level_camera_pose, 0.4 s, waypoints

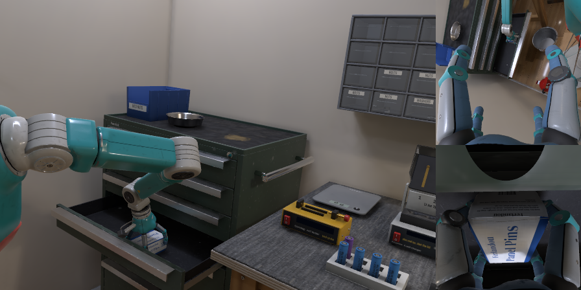R -182 626 1139, 16 96 25, -15 -22 96, 101, tips 0 -58 124, 55 0 124, 0 56 124, -55 0 124. L -653 14 947, 62 74 28, 34 8 -94, 126, tips 0 73 123, 73 0 123, 0 -73 123, -73 0 123. Camera 1227, 2 23 97, 100 -9 0
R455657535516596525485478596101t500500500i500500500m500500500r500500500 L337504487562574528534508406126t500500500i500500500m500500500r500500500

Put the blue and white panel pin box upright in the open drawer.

R454657535516596525485477596102t500498500i502500500m500502500r498500500
